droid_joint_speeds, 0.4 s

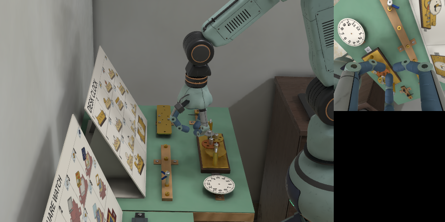R joints -6 0 122 -2 47 67, 348 33 913, 0 0 -100, 49 -87 0, 19, tips 0 -18 133, 15 8 132, -15 9 133. Torso joints 166. Base. Camera 469 1387 1687, -3 -89 -46, -100 1 4

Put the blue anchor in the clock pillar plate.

[-0.42, 0.32, -0.44, -0.11, 0.14, 2.00, 0.86, 0.000, 0.000, 0.000, 0.000, 0.000, 0.000, 0.000, 0.000, 0.000, 0.000, 0.000, 0.000, 0.000]
